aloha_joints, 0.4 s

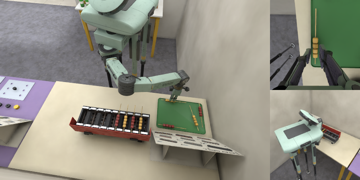R joints -40 108 -99 99 -73 79 30, 232 517 65, 0 0 -100, 96 28 0, 26. Torso joints 605. Base. Camera 864 457 985, -52 -21 -83, -40 92 2
[-0.702, 1.886, -1.723, 1.735, -1.278, 1.381, 0.525, 0.21, 0.605, 0.000, 0.000, 0.000]

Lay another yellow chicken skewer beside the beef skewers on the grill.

[-0.691, 1.865, -1.744, 1.754, -1.304, 1.353, 0.533, 0.21, 0.605, 0.000, 0.000, 0.000]
